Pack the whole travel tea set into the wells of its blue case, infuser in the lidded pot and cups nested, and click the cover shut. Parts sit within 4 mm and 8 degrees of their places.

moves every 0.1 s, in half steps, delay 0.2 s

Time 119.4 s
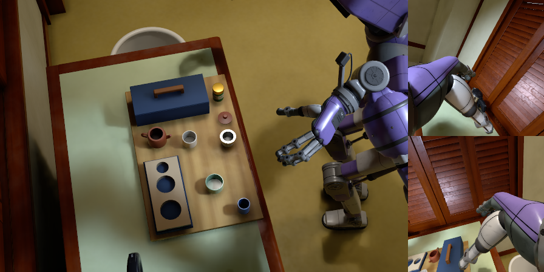C561 R503828546464564432407477528096t515488623i521606624m504606625r487607622e578857612 L539791410409542499506515599096t515512623i521394624m504394625r487393622e620813381

B497541500
B497539500
B497539500
B497536500
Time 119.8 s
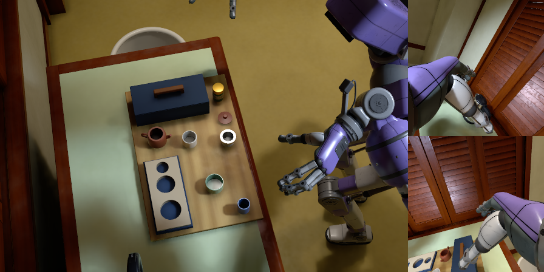C561 R503828529464564432407477528096t515488623i521606624m504606625r487607622e578857596 L539791393409542500506515599096t515512623i521394624m504394625r487393622e620813365

B498534500
B498533500
B498529500
B498526500
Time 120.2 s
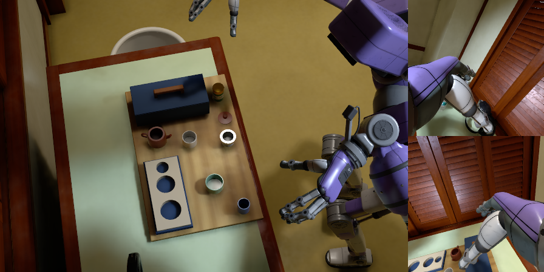C561 R503828514464564432407477528096t515488623i521606624m504606625r487607622e578857580 L539791378409542500507515599096t515512623i521394624m504394625r487393622e620813349

B498522500
B498518500
B499513500
B500509500
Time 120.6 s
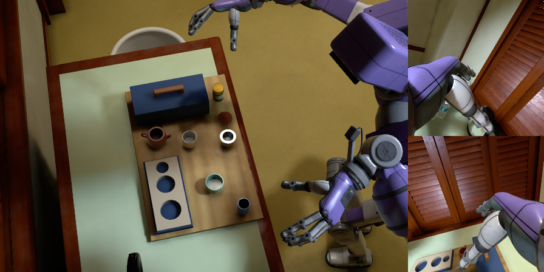C561 R502828503464564432407477528096t515488623i521606624m504606625r487607622e578857569 L539791366409542500507515599096t515512623i521394624m504394625r487393622e620813338

hold
hold
hold
hold
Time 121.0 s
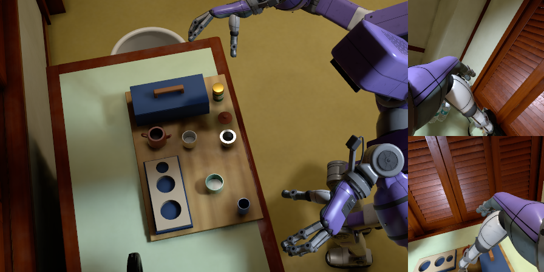C561 R502828499464564432407477528096t515488623i521606624m504606625r487607622e578857565 L539791362409542500507515599096t515512623i521394624m504394625r487393622e620813334

hold
hold
Li499500500m500504500
Li498500500m500524497r500516501
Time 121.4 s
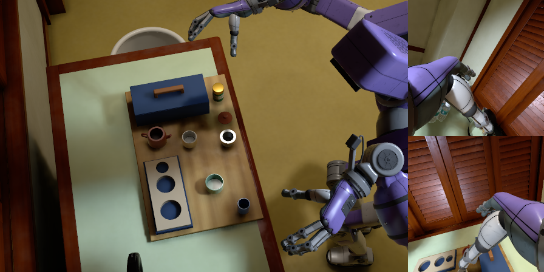C561 R502828499464564432407477528096t515488623i521606624m504606625r487607622e578857565 L539791363409542500507515599096t515512623i521394624m504394625r487393622e620813334

Li496500500m501551480r500543492
Li495500500m502556456r502563465
Lm502536456r503550448
Lm501513472r503524456
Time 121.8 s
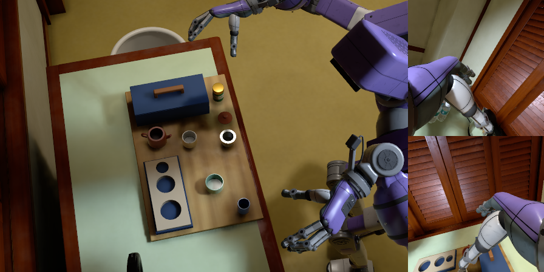C561 R502828499464564432407477528096t515488623i521606624m504606625r487607622e578857565 L539791363409542500507515599090t515512623i519394624m504419621r487411622e620813334

Lm501503491r501504478
Lm500501495r500501493
Lr500499496
L499502502
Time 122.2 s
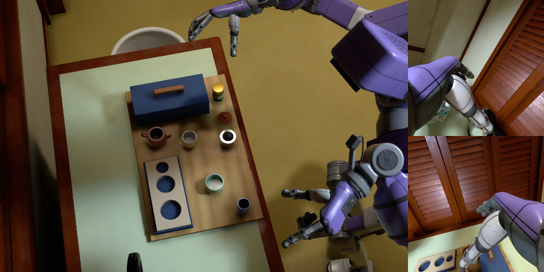C561 R502828499464564432407477528096t515488623i521606624m504606625r487607622e578857565 L539791363409542500506515599071t515512623i515396624m506456578r490461570e620813334

L493508508505504499500
L485518519513510498500e496502500
L478528531521518496500e492508498
L471540546529524494500e490510497
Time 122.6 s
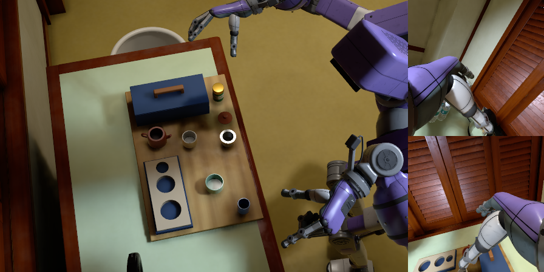C561 R502828499464564432407477528096t515488623i521606624m504606625r487607622e578857565 L539792363410543501507514599071t515512623i515396624m506456575r490460566e620813334

L469548558540528491500e486512496
L468556572551530488500e486512496
L472560585562532485500e480516498
L480564599574532480500e479520497
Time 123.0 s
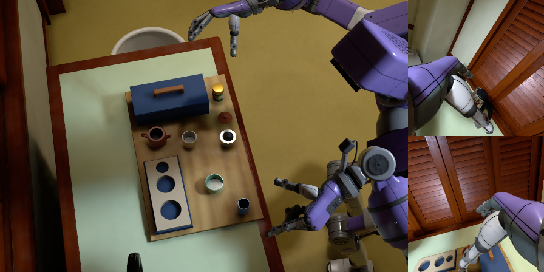C561 R502828499464564432407477528096t515488623i521606624m504606625r487607622e578857565 L533799373413544523523493597071t515512623i515396624m506456575r490460566e618814334

L490558610584530474500e477522496
L501548618596528465500e475524495
L511536624607524458500e472528496
L519518619615518449500e475532495
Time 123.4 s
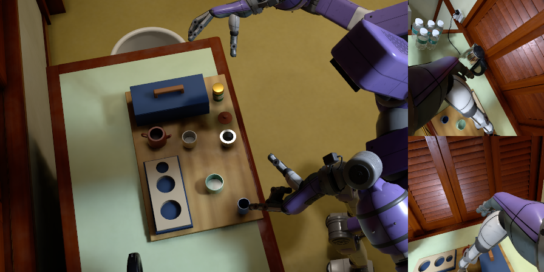C561 R502828499464564432407477528096t515488623i521606624m504606625r487607622e578857565 L529811394427533560537446575071t515512623i515396624m506456575r490460566e614817333

L524498611621512438500e473532498
L522478598626508425500e470534499
L513460577626502413500e468536500
L498450556629498401500e469538501
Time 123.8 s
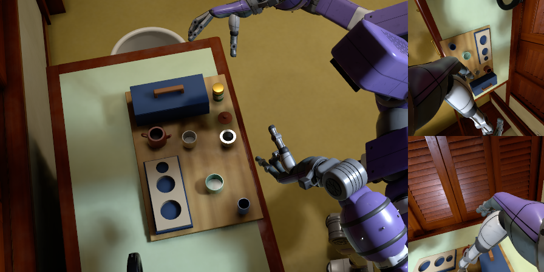C561 R502828499464564432407477528096t515488623i521606624m504606625r487607622e578857565 L533814419441496581514401505071t515512623i515396624m506456575r490460566e609823332

L480448535628496389500
L462456510624494385500
L442468492622492376500
L424490475614490374500
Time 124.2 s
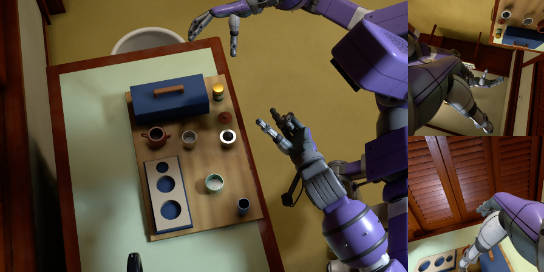C561 R502828499464564432407477528096t515488623i521606624m504606625r487607622e578857565 L533804430428473563459444428071t515512623i515396624m506456575r490460566e603830332

L417514468609488376500
L410546464603486373500
L416572465596486378500
L424594468590484379500e481536510
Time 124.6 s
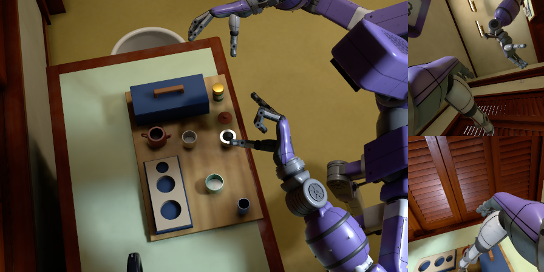C561 R502828499464564432407477528096t515488623i521606624m504606625r487607622e578857565 L518803426411504545464554424071t515512623i515396624m506456575r490460566e598837333

L437614473582482381500
L453626482574482388500
L473624491563480398500
L488622497552480405500
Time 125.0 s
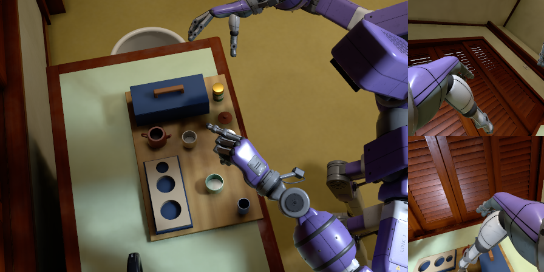C561 R502828499464564432407477528096t515488623i521606624m504606625r487607622e578857565 L503823420428546552538589475071t515512623i515396624m506456575r490460566e595844335

L502612501542482416500
L510602503536484426500
L516584505529486438500
L518570506521488447500
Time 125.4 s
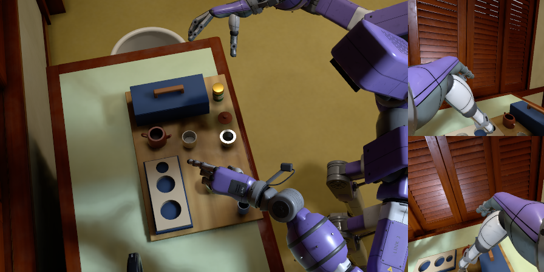C561 R502828499464564432407477528096t515488623i521606624m504606625r487607622e578857565 L501848419458561567588546513071t515512623i515396624m506456575r490460566e593850337

L518552506514490460500
L513536505509494473500
L508518502504496486500
hold
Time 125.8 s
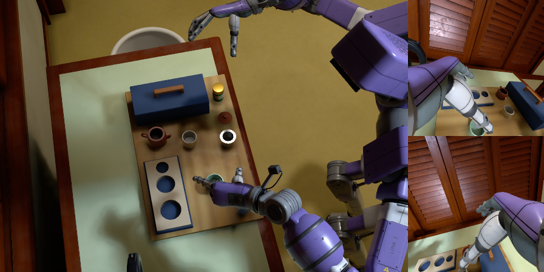C561 R502828499464564432407477528096t515488623i521606624m504606625r487607622e578857565 L505863421476562575596506526071t515512623i515396624m506456575r490460566e592853338

L500500500500500500500
hold
L500500500
L500500504t500496501i500504501
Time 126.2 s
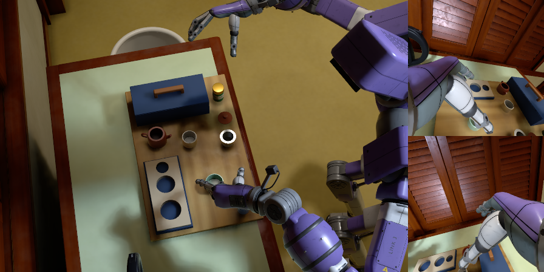C561 R502828499464564432407477528096t515488623i521606624m504606625r487607622e578857565 L506866421478561576596500528071t515512623i515396624m506456575r490460566e592854338

L495506516t500491501i500509501
L492522526t500489501i500512500
L492552521t500487500i500507499e492532514
L496582514t500490500
